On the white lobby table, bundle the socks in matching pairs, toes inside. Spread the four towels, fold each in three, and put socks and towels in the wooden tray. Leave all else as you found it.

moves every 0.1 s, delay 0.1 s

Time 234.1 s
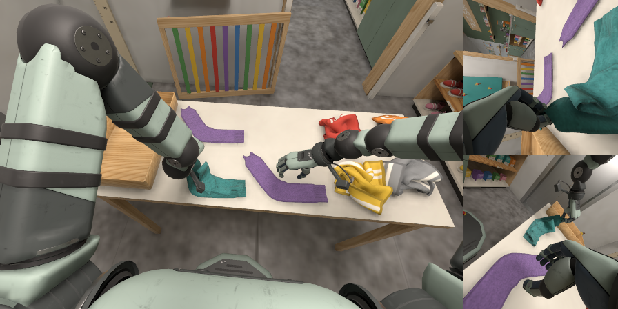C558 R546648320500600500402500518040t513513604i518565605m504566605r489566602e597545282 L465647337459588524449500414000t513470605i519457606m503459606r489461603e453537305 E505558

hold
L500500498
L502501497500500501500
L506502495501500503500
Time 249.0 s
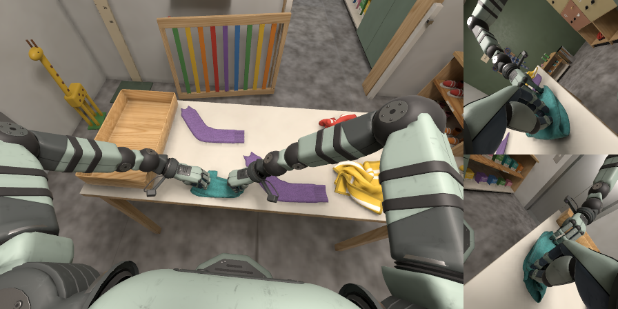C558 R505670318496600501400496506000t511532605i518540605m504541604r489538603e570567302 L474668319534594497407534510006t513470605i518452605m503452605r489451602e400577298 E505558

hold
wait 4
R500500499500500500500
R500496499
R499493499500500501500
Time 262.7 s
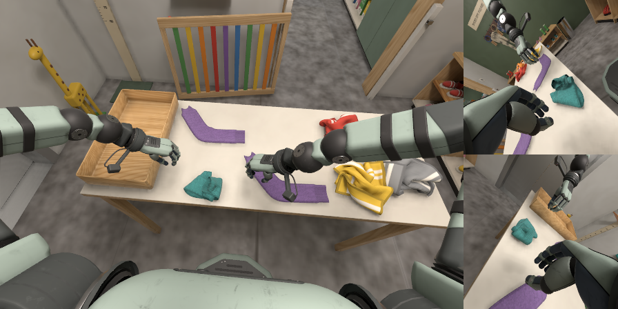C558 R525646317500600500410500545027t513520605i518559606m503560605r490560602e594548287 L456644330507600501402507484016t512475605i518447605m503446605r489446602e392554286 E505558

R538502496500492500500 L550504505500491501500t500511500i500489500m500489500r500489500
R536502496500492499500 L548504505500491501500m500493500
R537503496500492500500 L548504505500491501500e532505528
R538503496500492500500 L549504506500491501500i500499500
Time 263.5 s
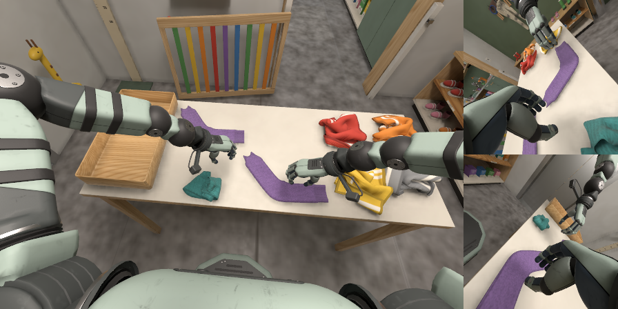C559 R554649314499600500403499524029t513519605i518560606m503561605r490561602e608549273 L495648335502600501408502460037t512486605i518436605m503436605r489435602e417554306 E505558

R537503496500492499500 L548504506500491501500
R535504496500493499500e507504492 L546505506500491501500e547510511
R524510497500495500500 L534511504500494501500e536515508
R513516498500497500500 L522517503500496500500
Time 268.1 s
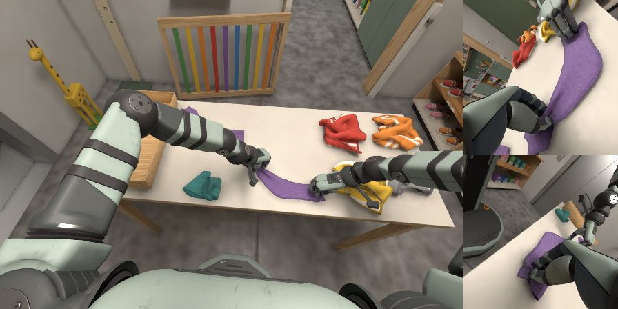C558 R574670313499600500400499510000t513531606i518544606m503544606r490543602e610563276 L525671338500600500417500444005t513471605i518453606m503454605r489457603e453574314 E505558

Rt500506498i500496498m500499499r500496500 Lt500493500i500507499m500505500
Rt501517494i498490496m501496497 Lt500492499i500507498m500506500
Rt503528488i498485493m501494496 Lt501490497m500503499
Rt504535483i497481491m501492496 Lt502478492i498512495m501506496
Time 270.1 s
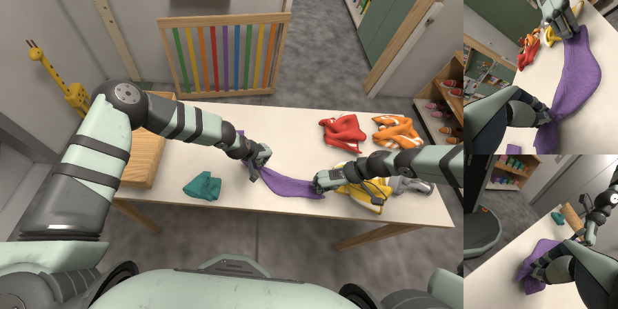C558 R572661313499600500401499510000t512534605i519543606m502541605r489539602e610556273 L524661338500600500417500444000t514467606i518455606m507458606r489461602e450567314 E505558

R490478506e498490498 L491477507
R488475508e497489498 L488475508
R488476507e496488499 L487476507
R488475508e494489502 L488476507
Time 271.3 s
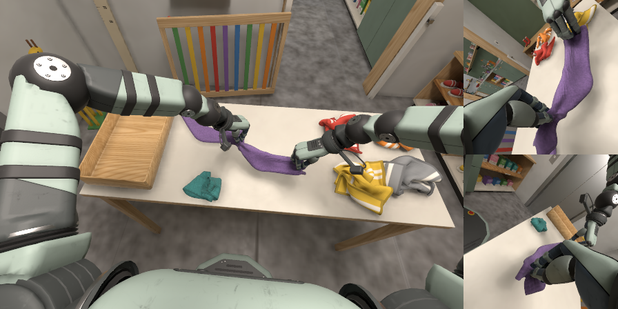C559 R551643326499600500401499510000t512534605i519543606m502541605r489539602e602547279 L504643351500600500417499444000t514467606i518455606m507458606r489461602e433554310 E505558

R476495511e485502514 L476495512
R485497507e490502509 L484497507
R494499502e495502505
Re499502502 L500499499
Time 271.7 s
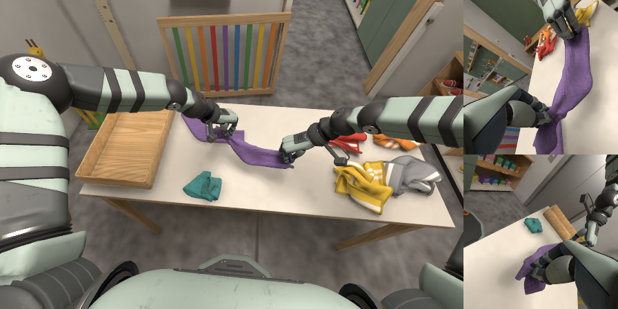C559 R544641330500600500401500510000t512534605i519543606m502541605r489539602e597547283 L496641356500600500417500444000t514467606i518455606m507458606r489461602e427553309 E505558

hold
hold
hold
B501500500
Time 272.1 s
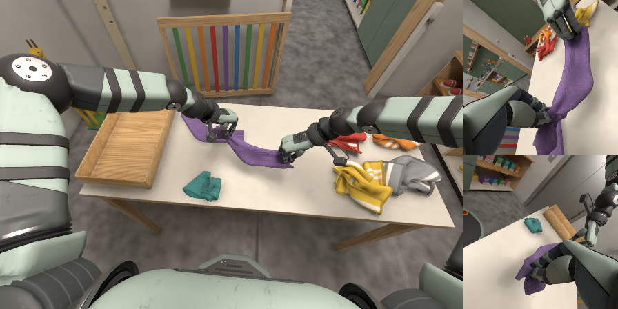C559 R543642330499600500401499510000t512534605i519543606m502541605r489539602e596547284 L496641356500600500417500444000t514467606i518455606m507458606r489461602e427553309 E505558

B507503500
R500499499 B518509500
B529516500
B538520500
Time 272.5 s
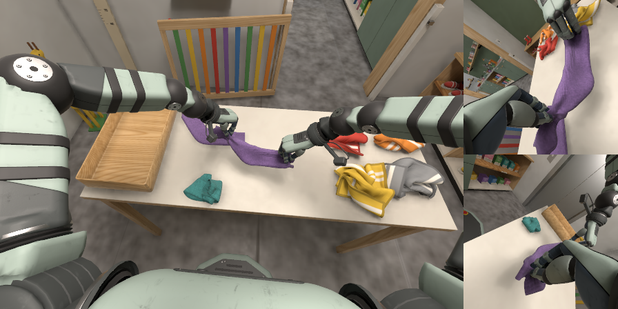C558 R543641332499600500401499510000t512534605i519543606m502541605r489539602e595548286 L496641357499600500417500444000t514467606i518455606m507458606r489461602e426554311 E505558

B542522500
B541521500
B535518500
B525513500
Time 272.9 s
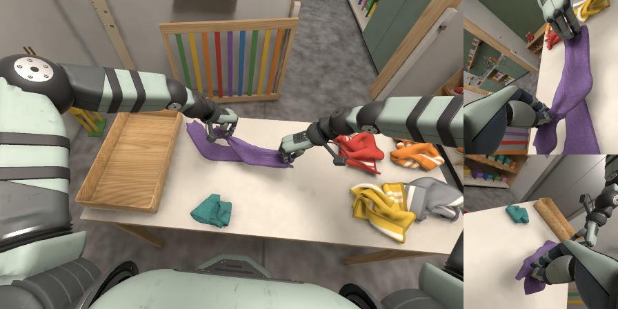C559 R544642330500600499401500510000t512534605i519543606m502541605r489539602e598547280 L496642355500600499417499444000t514467606i518455606m507458606r489461602e428554305 E505558

B512506500
hold
L501498496501499500500
hold
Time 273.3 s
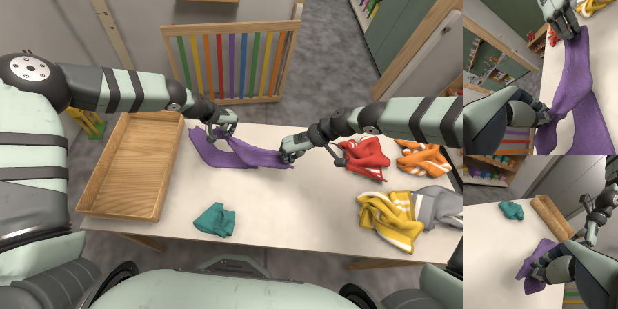C559 R544641330499600500401500510000t512534605i519543606m502541605r489539602e597547283 L496641355500600500417500444000t514467606i518455606m507458606r489461602e427553308 E505558

L500501501500500500500
hold
hold
hold
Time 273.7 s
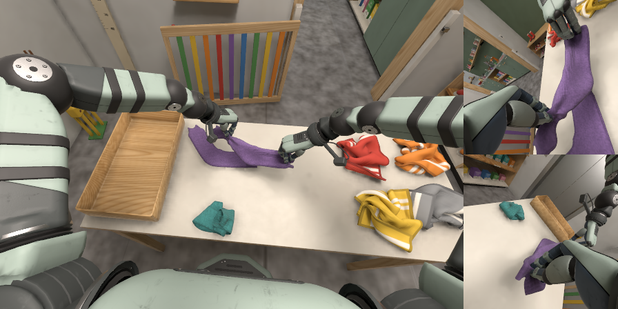C559 R544642330499600500401499510000t512534605i519543606m502541605r489539602e596547283 L496642356500600500417500444000t514467606i518455606m507458606r489461602e427553308 E505558

hold
hold
hold
hold
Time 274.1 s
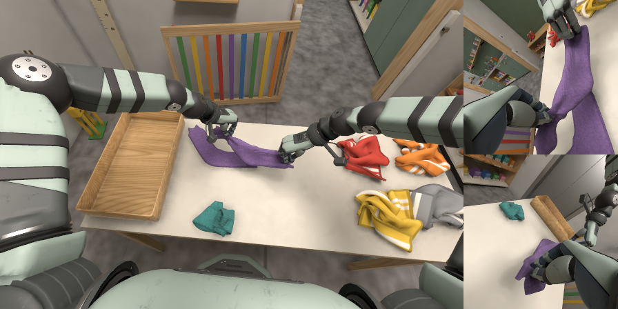C559 R544641330499600500401499510000t512534605i519543606m502541605r489539602e596547284 L496641356500600500417500444000t514467606i518455606m507458606r489461602e427553309 E505558

R486502503 L487502503
R472504506 L474504507
R465505507 L466505509
R465504507 L466505509
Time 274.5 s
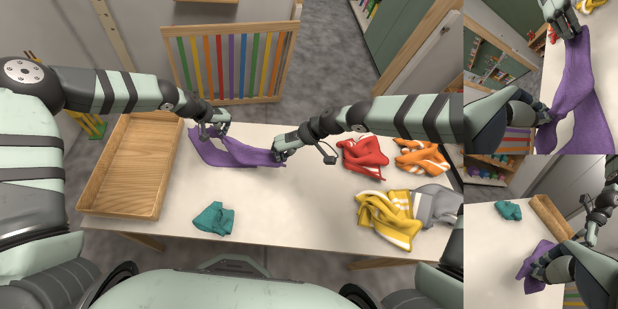C559 R536643332499600500401499510000t512534605i519543606m502541605r489539602e593548287 L489643358500600500417500444000t514467606i518455606m507458606r489461602e423554308 E505558

R467504507500501500500 L468505508500501500500
R468505507 L470505508
R469505508 L470505508
R468505508 L469505509
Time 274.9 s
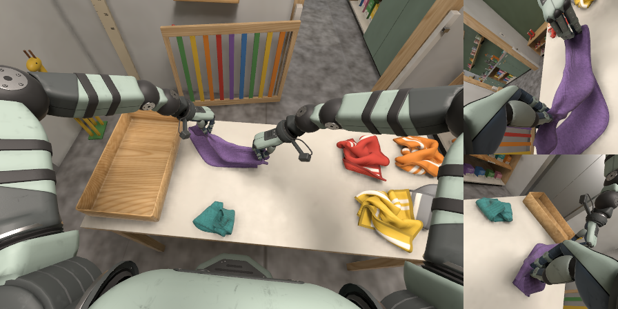C559 R523645336500600500401500511000t512534605i519543606m502541605r489539602e584551293 L476645362500600500417500444000t514467606i518455606m507458606r489461602e417556306 E505558

R467504507 L468505509
R469504506 L471505508500501500500
R481502504 L482503504
R494501501500501500500
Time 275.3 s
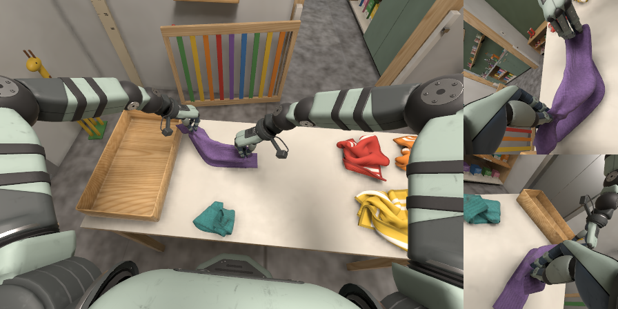C559 R510647340500600500401500511000t512534605i519543606m502541605r489539602e574554298 L463648366500600500416500445000t514467606i518455606m507458606r489461602e412558304 E505558

L501498499
R503499498501500500500
hold
R500499499
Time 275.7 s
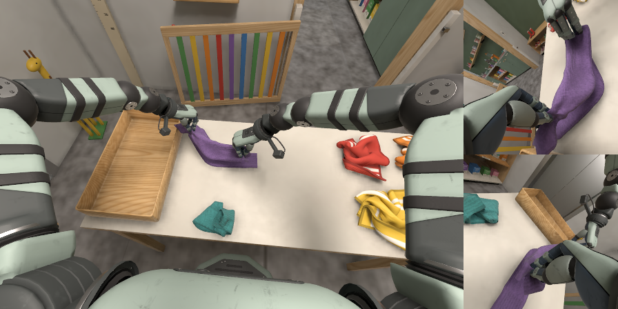C559 R509647340500600500401500511000t512534605i519543606m502541605r489539602e572555299 L463648366500600500416500445000t514467606i518455606m507458606r489461602e411558304 E505558

hold
hold
R504501498 L504501498
R508503498 L508502498e504507504
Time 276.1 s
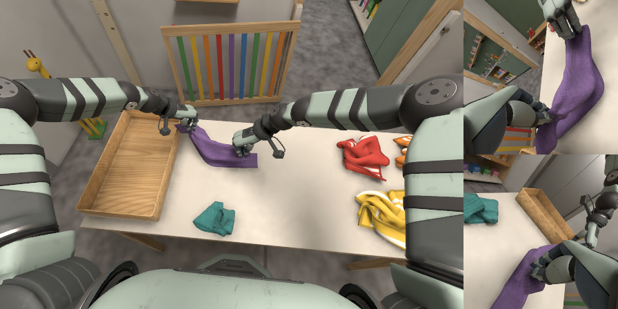C559 R509647340500600500401500511000t512534605i519543606m502541605r489539602e573555299 L463648366500600500416500445000t514467606i518455606m507458606r489461602e412558303 E505558

R509503498 L510503498
R509503498 L510503498
R509503498 L509503498
R508504498e506507500 L509503498
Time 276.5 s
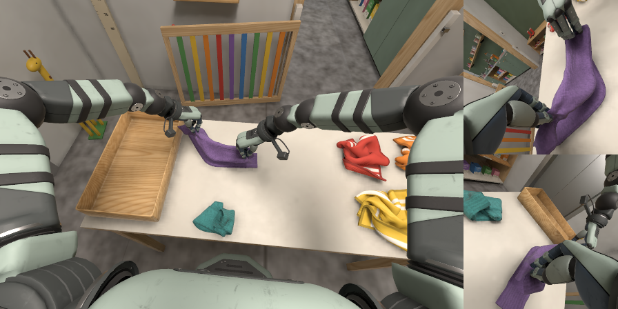C559 R512649339500600500401500511000t512534605i519543606m502541605r489539602e574555298 L467649365500600500416500445000t514467606i518455606m507458606r489461602e413560304 E505558

R504507499 L505506498
R501510499 L502509499
R500511499 L499511499
R500511499 L499511499
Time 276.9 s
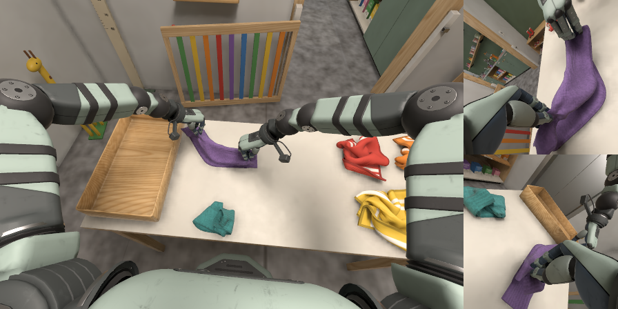C559 R514652339500600500401500511000t512534605i519543606m502541605r489539602e576558299 L468653365500600500416500445000t514467606i518455606m507458606r489461602e414561306 E505558

R500511499 L499511499
R499511499 L500511499
R499510502 L500510502
R500509505 L500509504
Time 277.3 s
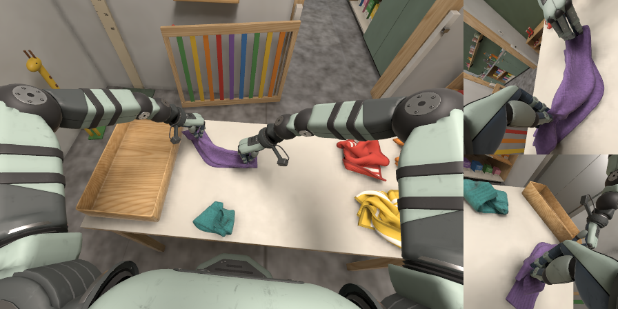C559 R513658339500600500401500511000t512534605i519543606m502541605r489539602e575561300 L468658365500600500416500445000t514467606i518455606m507458606r489461602e415565307 E505558

R501509506 L500508505
R501509505 L501509505
R500508505 L501508506
R500508505 L500508506
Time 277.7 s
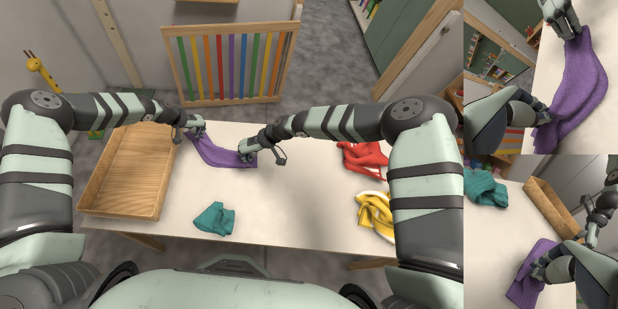C559 R514662342500600500401500511000t512534605i519543606m502541605r489539602e573565301 L468662368500600500416500445000t514467606i518455606m507458606r489461602e418568308 E505558

R500508506 L500508505
R500509505 L501509504
R501509504 L501508505
R501508504 L501508505
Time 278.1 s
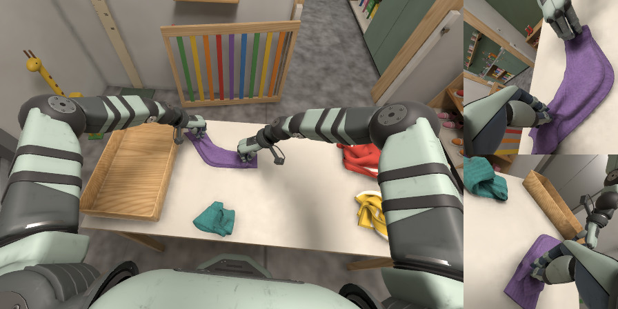C559 R513665345500600500401500511000t512534605i519543606m502541605r489539602e570569302 L468666371500600500416500445000t514467606i518455606m507458606r489461602e421572309 E505558

R501506503 L501506503
R501505502 L501504501
R501504500 L500503501
R501503500 L500503500
